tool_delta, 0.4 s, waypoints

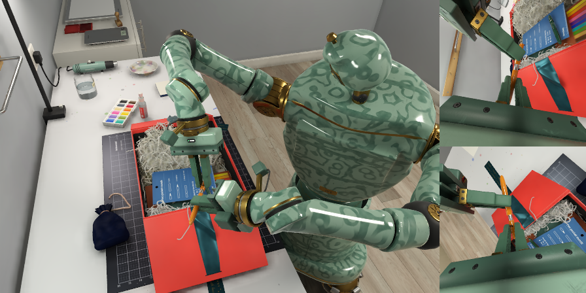R -35 564 507, 15 90 -41, -94 26 23, 10. L -41 571 450, -75 48 45, 50 86 -9, 11. Camera 774, 0 67 74, 100 0 0

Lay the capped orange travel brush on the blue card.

R501500500500501500490 L501499501500500500489
